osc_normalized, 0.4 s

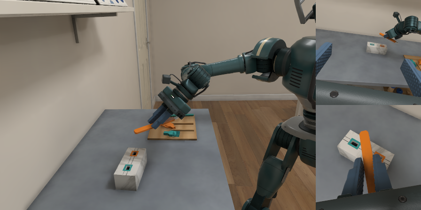R 600 -301 192, 67 -33 -67, -18 -94 29, 16. L 382 170 364, 65 -75 -14, -76 -65 -6, 110. Base. Camera 1025 264 534, -58 -73 -37, -77 63 -5

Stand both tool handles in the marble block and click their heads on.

[-0.036, -0.001, -0.027, -0.307, 0.199, 0.273, 1.00, 0.000, 0.000, 0.000, 0.000, 0.000, 0.000, -1.00, 0.000, 0.000, 0.000]
